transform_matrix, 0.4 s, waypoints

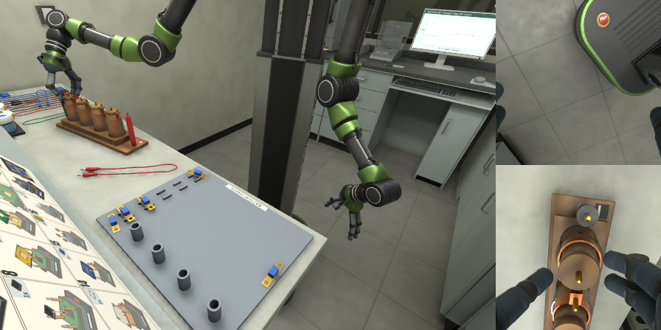R 263 -757 988, 0 -1 -100, -100 -8 0, 45, tips 0 -31 145, 12 30 147, -12 31 147. L 166 315 674, -11 -10 -99, -69 -71 15, 126, tips 0 75 145, 12 -74 147, -12 -74 147. Base. Camera 912 194 1337, -79 -26 -56, -35 93 6
right matrix: 0.084 -0.996 -0.004 0.263 -0.996 -0.084 -0.009 -0.757 0.009 0.004 -1.000 0.988; gripper: 0.045; thumb: 0.000 -0.031 0.145; index: 0.012 0.030 0.147; middle: -0.012 0.031 0.147
left matrix: 0.712 -0.693 -0.111 0.166 -0.702 -0.705 -0.096 0.315 -0.012 0.146 -0.989 0.674; gripper: 0.126; thumb: 0.000 0.075 0.145; index: 0.012 -0.074 0.147; middle: -0.012 -0.074 0.147
base: 0.000 0.000 0.000

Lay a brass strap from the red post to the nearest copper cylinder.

right matrix: 0.141 -0.990 -0.005 0.280 -0.990 -0.141 -0.006 -0.712 0.006 0.006 -1.000 1.051; gripper: 0.027; thumb: 0.000 -0.022 0.145; index: 0.012 0.022 0.147; middle: -0.012 0.020 0.147
left matrix: 0.712 -0.693 -0.111 0.166 -0.702 -0.706 -0.096 0.315 -0.012 0.146 -0.989 0.674
